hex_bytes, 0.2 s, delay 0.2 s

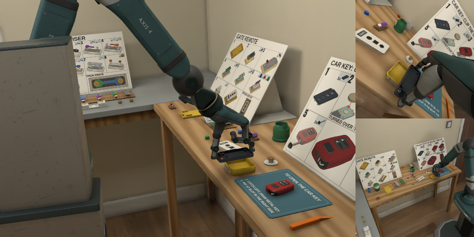R 118 445 1015, 2 100 -4, 96 -1 28, 64, tips 15 -8 124, 15 99 125, 6 44 68. Base. Camera 514, -2 32 95, 100 7 0

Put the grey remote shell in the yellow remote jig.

8008008008008008007D5800800800800800800800800800AB28007FF
